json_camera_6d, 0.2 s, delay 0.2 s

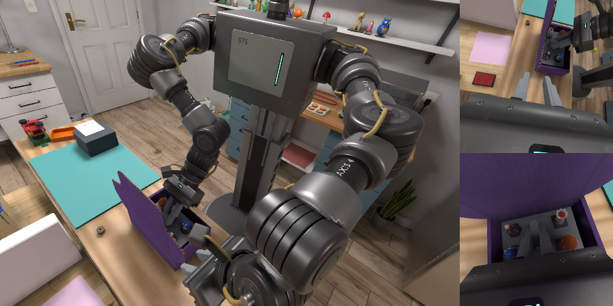R -179 186 627, -51 86 5, -75 -47 46, 13. L -68 213 428, -58 26 77, 66 -41 63, 28. Base. Camera 1510, 9 -77 -63
{"right": {"position": [-0.179, 0.186, 0.627], "rotation": [-0.422, -0.193, -0.886, -0.752, -0.472, 0.460], "gripper": 0.013}, "left": {"position": [-0.068, 0.213, 0.428], "rotation": [-0.478, -0.876, -0.064, 0.661, -0.407, 0.630], "gripper": 0.028}, "base": [0.000, 0.000, 0.000]}

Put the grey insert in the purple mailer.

{"right": {"position": [-0.184, 0.212, 0.647], "rotation": [-0.422, -0.195, -0.885, -0.752, -0.470, 0.462], "gripper": 0.000}, "left": {"position": [-0.068, 0.213, 0.428], "rotation": [-0.478, -0.876, -0.064, 0.662, -0.407, 0.630], "gripper": 0.028}, "base": [0.000, 0.000, 0.000]}
